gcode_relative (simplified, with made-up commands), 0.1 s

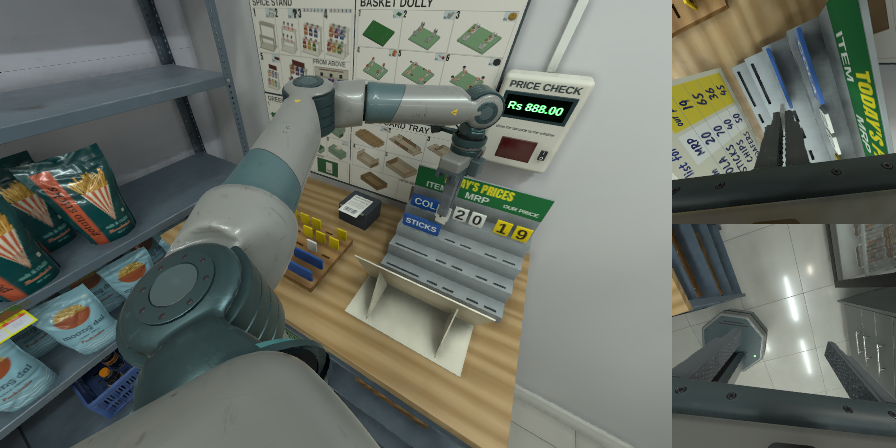R 458 -392 350, 0 0 -100, 0 -100 0, 128. L 636 378 217, -1 0 -100, 98 19 -1, 5. Base. Head 57 41. Camera 101 71 639, 41 64 -65, 84 -54 0

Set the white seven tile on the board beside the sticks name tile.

T1 G91 G1 X0.1 Y-0.3 Z-0.2
T2 G91 G1 X4.8 Y-5.8 Z-5.2 A0.0 B0.0 C3.4 S0.0
